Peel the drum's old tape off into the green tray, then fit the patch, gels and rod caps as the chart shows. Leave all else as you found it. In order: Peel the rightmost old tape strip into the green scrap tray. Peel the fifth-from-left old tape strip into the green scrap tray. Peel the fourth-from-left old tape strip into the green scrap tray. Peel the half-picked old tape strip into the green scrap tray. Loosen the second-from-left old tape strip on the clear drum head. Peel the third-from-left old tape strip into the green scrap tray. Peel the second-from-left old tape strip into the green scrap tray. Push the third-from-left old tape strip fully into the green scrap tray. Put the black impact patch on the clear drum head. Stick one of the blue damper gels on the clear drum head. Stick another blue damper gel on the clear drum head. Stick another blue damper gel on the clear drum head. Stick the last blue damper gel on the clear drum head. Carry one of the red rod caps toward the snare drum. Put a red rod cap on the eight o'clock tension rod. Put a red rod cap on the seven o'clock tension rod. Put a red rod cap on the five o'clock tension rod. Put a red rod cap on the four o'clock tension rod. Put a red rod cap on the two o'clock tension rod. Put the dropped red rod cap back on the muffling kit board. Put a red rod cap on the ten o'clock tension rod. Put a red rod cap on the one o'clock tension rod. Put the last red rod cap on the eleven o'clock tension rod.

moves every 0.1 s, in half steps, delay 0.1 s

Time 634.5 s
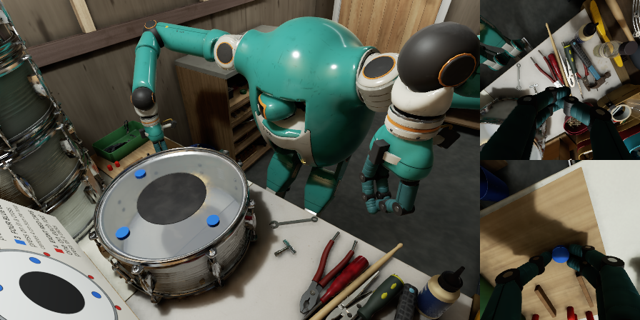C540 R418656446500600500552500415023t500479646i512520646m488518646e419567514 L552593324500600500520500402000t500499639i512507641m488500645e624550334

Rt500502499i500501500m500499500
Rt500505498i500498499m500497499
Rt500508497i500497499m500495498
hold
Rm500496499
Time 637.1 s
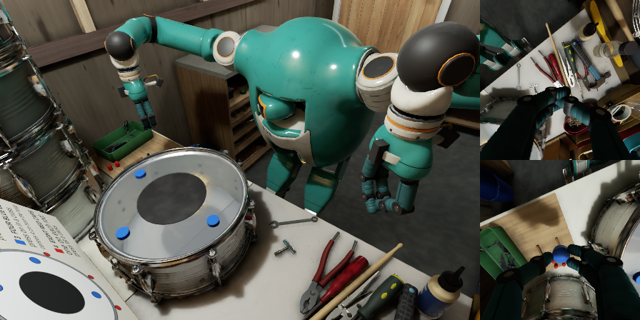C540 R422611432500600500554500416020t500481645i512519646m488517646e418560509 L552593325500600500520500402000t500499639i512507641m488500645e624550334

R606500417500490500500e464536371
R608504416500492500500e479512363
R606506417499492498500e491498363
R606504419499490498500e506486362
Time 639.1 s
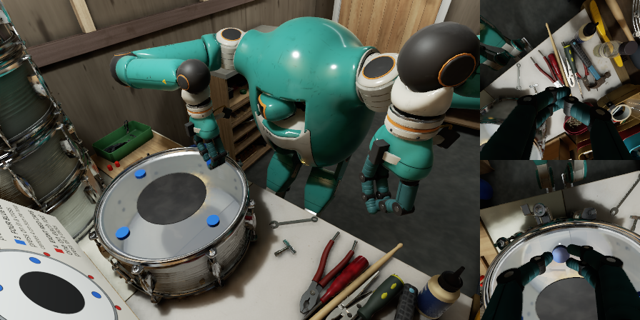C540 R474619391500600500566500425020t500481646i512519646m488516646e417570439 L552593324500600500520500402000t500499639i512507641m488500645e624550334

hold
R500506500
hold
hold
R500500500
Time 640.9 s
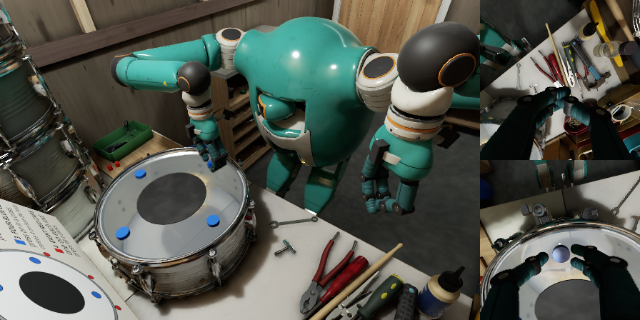C540 R474620391500600500566500425034t500473645i512524646m488524646e417571439 L552593324500600500520500402000t500499639i512507641m488500645e624550334

R500498500
R500490500
R503484497t500501500
R511484487t500502500
R519492478
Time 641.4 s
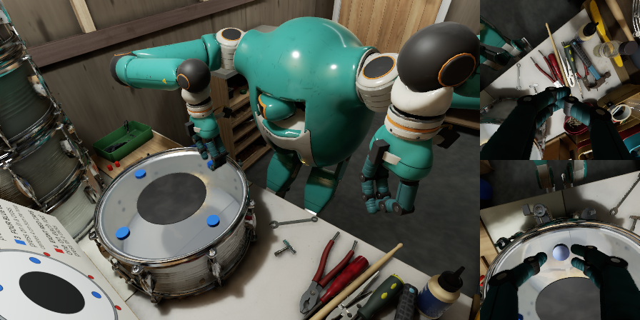C540 R474618391500600500566500425036t500472645i512524646m488525646e417570439 L552593324500600500520500402000t500499639i512507641m488500645e624550334

R521500478
R516508483
R506514492
R501514498
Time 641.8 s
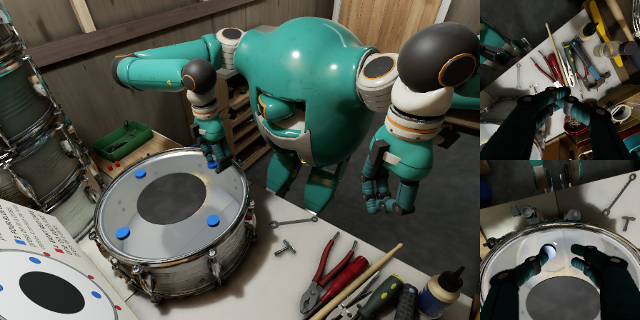C540 R478618387500600500566500425034t500473645i512524646m488525646e420570433 L552593324500600500520500402000t500499639i512507641m488500645e624550334

Ri500501501
Rt500501501
hold
hold
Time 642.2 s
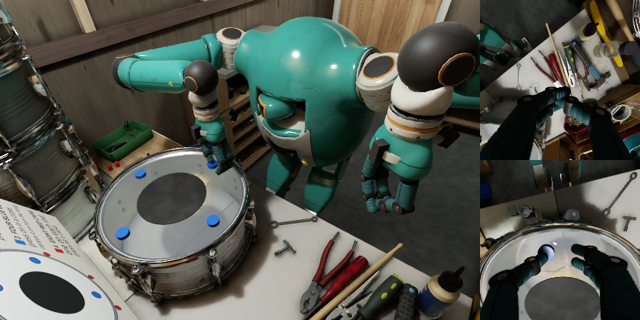C540 R478618386499600501566501425035t500473645i512525647m488525646e420570433 L552593325500600500520500402000t500499639i512507641m488500645e624550334

hold
R500496500
R494478502t500504501i500496500m500497501
R473460514498494499500t500502499i500497499m500498500
R446456531498488499500t500512496i500489497m500490498
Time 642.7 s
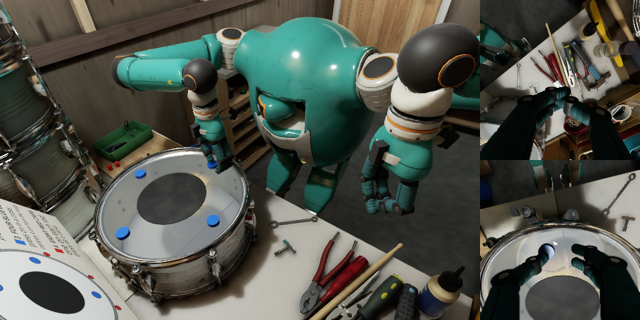C540 R478616386500600501566501425033t500475646i512525647m488524646e420569433 L552593324500600500520500402000t500499639i512507641m488500645e624551334

R417472546499482498500t500505499i500497499m500497499
R395490556500476500500t500511497i500492498m500492498
R386500562501474502500t500496502i500503501m500503501
R388500562501476502500m500503501e476490625
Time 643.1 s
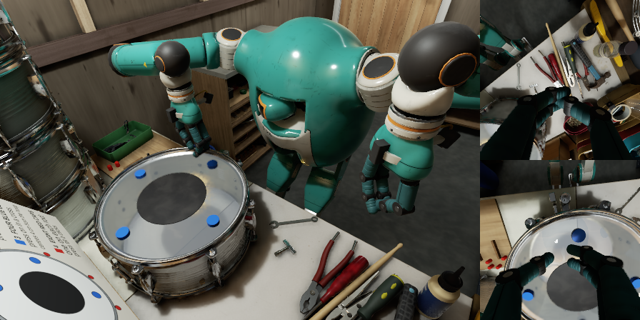C540 R461610396500600500576499434018t500483644i512518645m488518645e412567451 L552593324499600500520500402000t500499639i512507641m488500645e625550334

R388500562500476500500e490482621
R388500560500474500500t500497501i500502501
R388502560501474502500
R388500560501474502500
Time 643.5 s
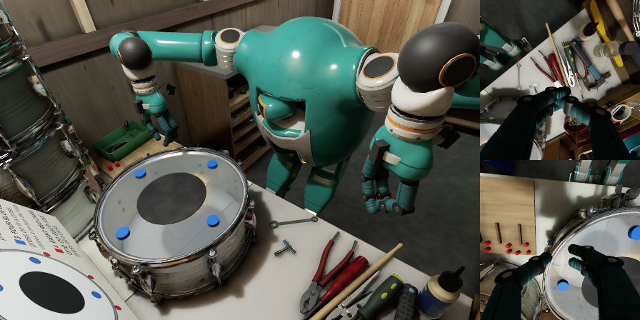C540 R433610411501600499588499452025t500479645i512521646m488521646e410563485 L552593324499600500520500402000t500499639i512507641m488500645e625550334

R388500562501474502500
R390502559501474502500
R392522551501476502500
R396546537500480500500
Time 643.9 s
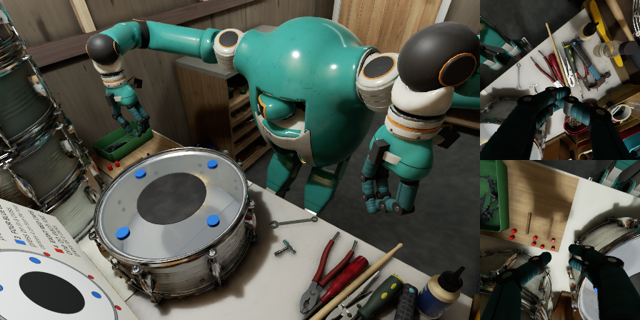C540 R412610423500600500594500467026t500478645i512521647m488521646e413560498 L552593324499600500520500402000t500499639i512507641m488500645e625550334

R415578515501488502500
R440602494e489532484
R463608487501498502500
R478596489
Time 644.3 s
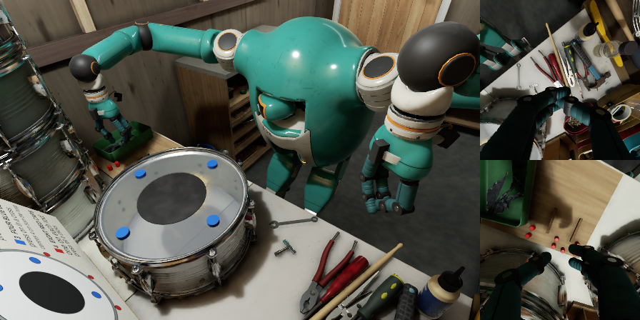C540 R393626427501600500597499476026t500478645i512521647m488521646e413564499 L552593324500600500520500402000t500499639i512507641m488500645e625550334

R492574494
R499550496
R501524498
hold
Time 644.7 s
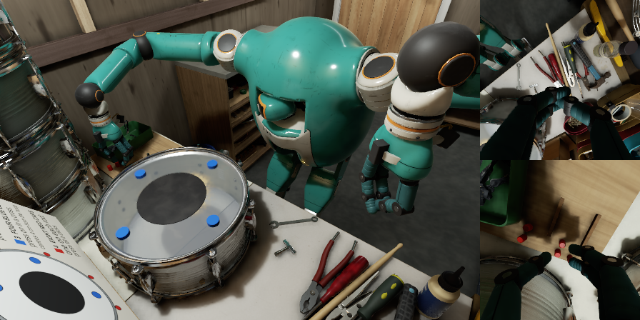C540 R390642425500600500597500477026t500478645i512521647m488521646e412571497 L552593324500600500520500402000t500499639i512507641m488500645e624550334

hold
hold
hold
R500514500
R500526500
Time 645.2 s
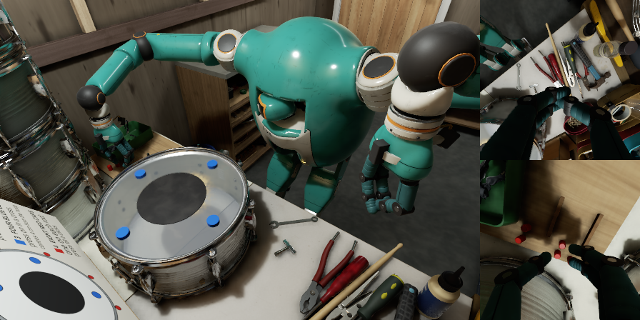C540 R390643425500600500597500477026t500478645i512521647m488521646e412572497 L552593324500600500520500402000t500499639i512507641m488500645e624550334

R502530499
R502530501
R501528502
R500522500
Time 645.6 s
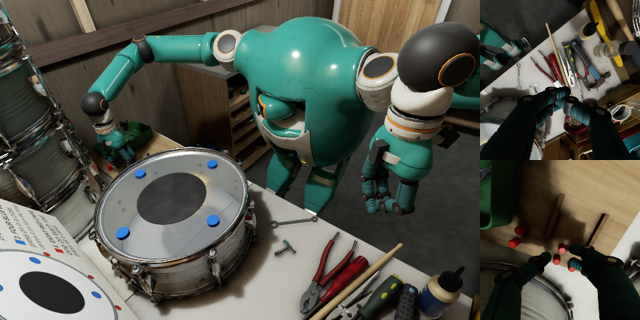C540 R391650426500600500597500477026t500478645i512521647m488521646e411574496 L552593324500600500520500402000t500499639i512507641m488500645e624550334

R500520500
R500520500
hold
R500504500
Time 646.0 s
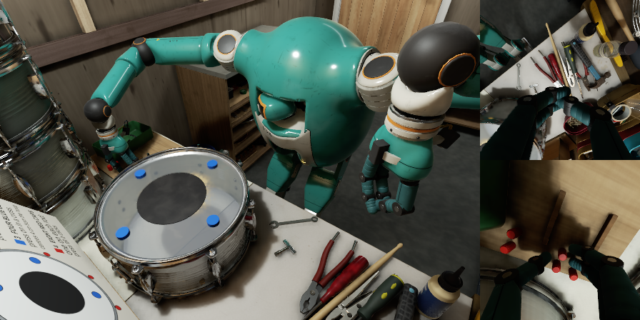C540 R391655426500600500597500477026t500478645i512521647m488521646e411577496 L552593324500600500520500402000t500499639i512507641m488500645e624550334

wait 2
Rt500504500i500496500m500497500
Rt500505500i500495500m500496500
Rt500505500i500495500m500496500
Rt500505500i500495500m500496500
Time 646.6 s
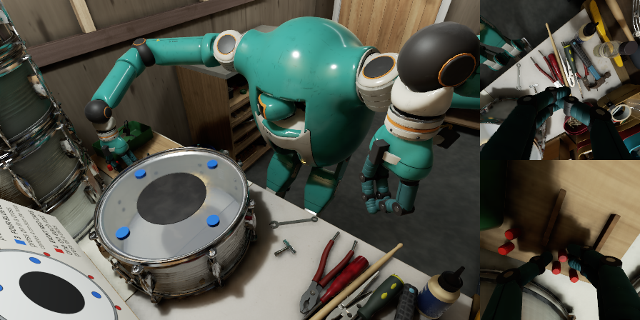C540 R391655426500600500597500477019t500482646i512518647m488518646e411577496 L552593324500600500520500402000t500499639i512507641m488500645e624550334

Rt500505500i500495500m500496500
Rt500505500i500495500m500496500
Rt500505500i500495500m500496500
Rt500505500i500495500m500496500
